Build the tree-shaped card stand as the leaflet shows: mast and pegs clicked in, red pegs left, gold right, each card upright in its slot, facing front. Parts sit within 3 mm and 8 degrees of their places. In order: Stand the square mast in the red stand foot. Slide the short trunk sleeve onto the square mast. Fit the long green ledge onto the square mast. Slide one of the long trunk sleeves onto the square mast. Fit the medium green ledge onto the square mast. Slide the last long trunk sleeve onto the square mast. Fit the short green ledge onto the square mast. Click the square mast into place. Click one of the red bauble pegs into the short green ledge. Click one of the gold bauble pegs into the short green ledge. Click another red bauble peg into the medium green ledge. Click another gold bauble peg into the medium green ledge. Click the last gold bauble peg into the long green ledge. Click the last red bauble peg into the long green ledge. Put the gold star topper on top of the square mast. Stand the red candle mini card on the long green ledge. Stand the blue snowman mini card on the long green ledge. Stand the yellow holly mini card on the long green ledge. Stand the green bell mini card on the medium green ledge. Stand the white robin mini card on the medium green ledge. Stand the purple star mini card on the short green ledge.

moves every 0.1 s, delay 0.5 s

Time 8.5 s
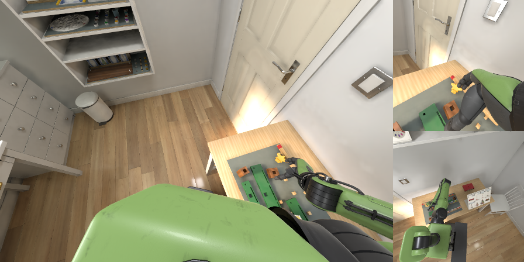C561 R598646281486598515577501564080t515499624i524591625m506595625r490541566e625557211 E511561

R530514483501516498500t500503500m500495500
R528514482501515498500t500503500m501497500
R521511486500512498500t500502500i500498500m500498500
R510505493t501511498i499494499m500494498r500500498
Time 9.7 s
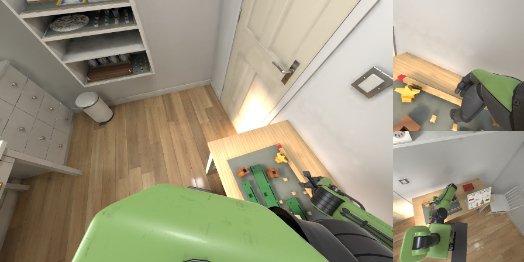C561 R625658270501598521597494522041t515519624i524575625m506575626r490540566e619568198 E511561

hold
R513499503501501498500
R525498506502502496500
R530497507502502496500
R528496506502502496500
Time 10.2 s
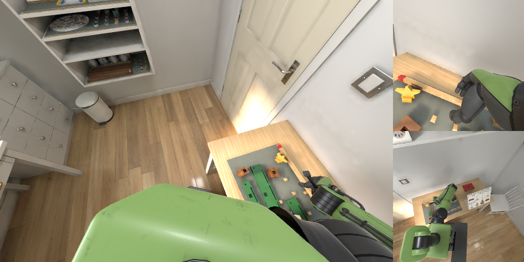C561 R625659270501598521597494522042t515518624i524575625m506575625r490540566e618569198 E511561

R517497504
R506499502
R501499501
hold
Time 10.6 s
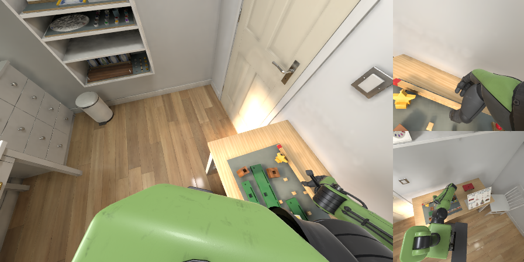C561 R632658271505597522597490520042t515518624i524575625m506575625r490540566e620567200 E511561

R500501501
R499509501501496504500
R499518501503493508500
R501522501505492510500
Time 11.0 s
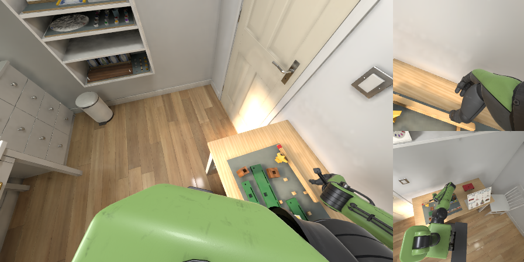C561 R639657273508597523597487519042t515518624i524575625m506575625r490540566e620566202 E511561

R502524501506493509500
R501526504508495507500
R499527509509498505500
R498524510508500503500
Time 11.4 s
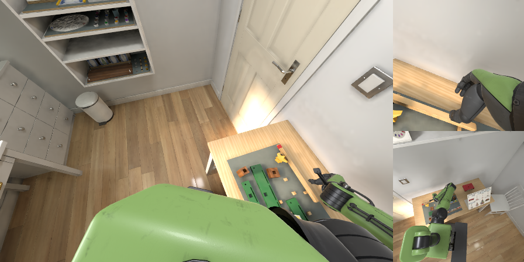C561 R639660273503597525597491523042t515518624i524575625m506575625r490540566e619568200 E511561

R497520510505500501500
R498515508503501500500
R499511506502501500500
R499506503
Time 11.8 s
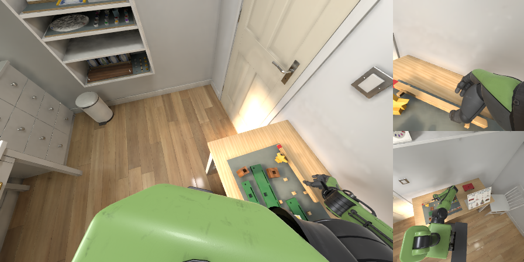C561 R638671275489593534595500531042t515518624i524575625m506575625r490540566e611582193 E511561

R500502501
hold
hold
hold
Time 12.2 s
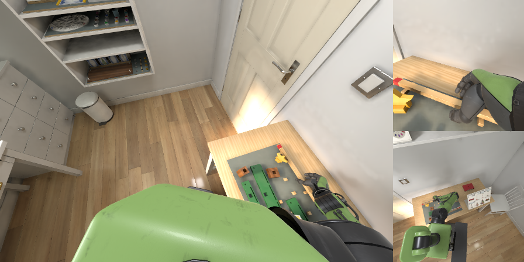C561 R637679278487591541595500530042t515518624i524575625m506575625r490540566e603594193 E511561

Rt500505500i500495500m500495500
hold
Rt500505500i500495500m500495500
Rt500504500i500495500m500495500
Rt500504500i500495500m500495500
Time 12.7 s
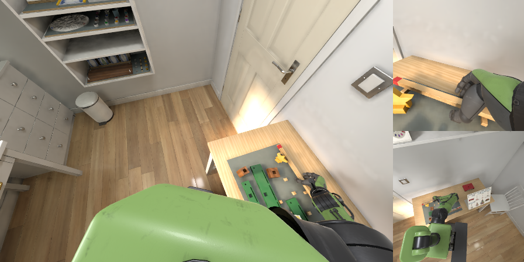C561 R637680279487590541595500530042t515518624i524575625m506575625r490540566e603595193 E511561

Ri500495500m500495500
Rt500504500i500495500m500495500
Rt500504500i500495500m500495500
Rt500504500i500495500m500495500
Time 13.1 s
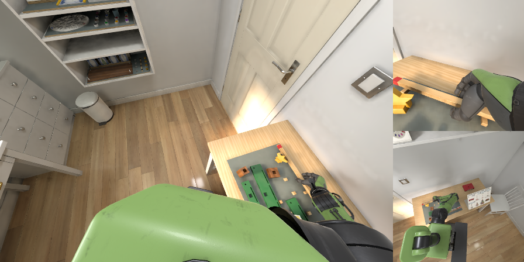C561 R637680279487590541595500530030t515524624i524569625m506569625r490540566e603595193 E511561

Rt500504500i500495500m500495500
Rt500504500i500495500m500495500
Rt499502500i500494500m500499500
Rt500506498i499497499m500497498r500500499
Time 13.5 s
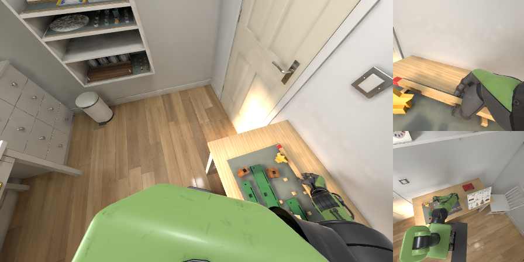C561 R637680279487590541595500530020t515528624i524562625m506562625r490540566e603595193 E511561

Rt501514495i498494497m500494496r500500497
Rt502521493i498492496m500491495
Rt502519493r500500497
Rt502519494i499490496m499491496r500500497
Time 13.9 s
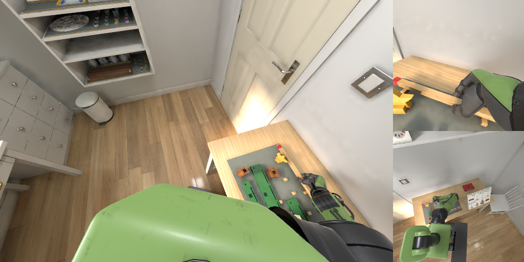C561 R637680279488590541595500530013t515530625i524558626m506559626r490540566e603595193 E511561

hold
Rr500500497
hold
Rr500501497
R500497500
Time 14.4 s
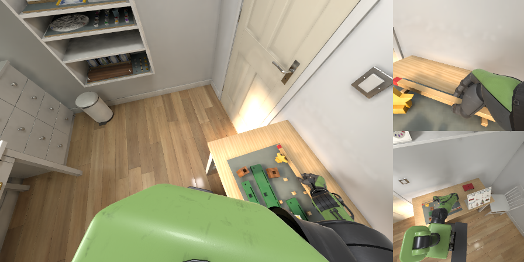C561 R637680279487590541595500530011t516532624i524558625m507558625r490540563e603595193 E511561

R500492500
R500485500r500501498
R501480500500499501500
R502475500
